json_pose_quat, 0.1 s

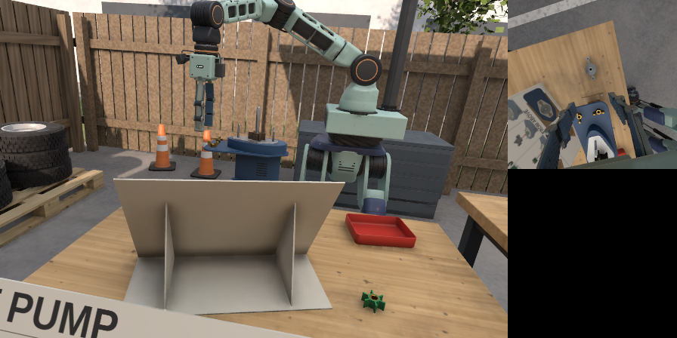R 397 -464 293, 1 -1 -100, -100 0 -1, 74. Base. Camera 1276 -177 479, -93 -14 -33, -17 98 7
{"arm": {"position": [0.397, -0.464, 0.293], "rotation": [0.000, -0.707, 0.707, -0.005], "gripper": 0.074}, "base": [0.000, 0.000, 0.000]}

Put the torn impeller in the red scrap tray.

{"arm": {"position": [0.402, -0.426, 0.328], "rotation": [0.001, -0.707, 0.707, -0.002]}}
